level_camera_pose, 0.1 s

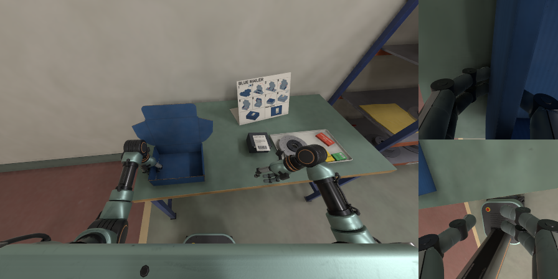R 241 608 263, -42 91 7, 90 42 -7, 32, tips 0 -25 145, 12 24 147, -12 24 146. L -310 726 345, 3 100 0, 99 -3 12, 4, tips 0 17 144, 12 -4 144, -12 -4 145. Base. Head 0 52. Camera 1544, 0 78 62, 100 0 0
R560652316458591507590542493032t500500500i500500500m500500500 L423681336503600500599497512004t500500500i500500500m500500500 B500500500 E500500

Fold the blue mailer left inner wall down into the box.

L421683338502600501599498512000t500483493i500511494m500513494 E499500
